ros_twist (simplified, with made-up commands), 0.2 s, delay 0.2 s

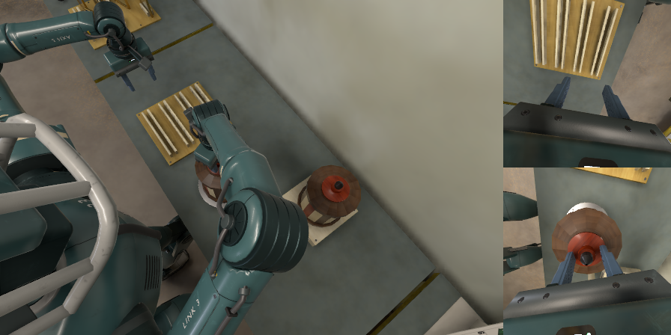R 371 115 192, 0 0 -100, 92 38 0, 47. L 322 463 200, 0 0 -100, -100 1 0, 61. Base. Camera 256 -169 871, 24 30 -93, 81 -58 2

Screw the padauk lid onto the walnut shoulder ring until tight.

right_twist: {linear: {x: 0.000, y: 0.000, z: 0.000}, angular: {x: 0.00, y: 0.00, z: 1.78}}
right_gripper: {position: 0.047}
left_twist: {linear: {x: 0.000, y: 0.000, z: 0.000}, angular: {x: 0.00, y: 0.00, z: 0.00}}
left_gripper: {position: 0.061}
cmd_vel: {linear: {x: 0.000, y: 0.000}, angular: {z: 0.00}}
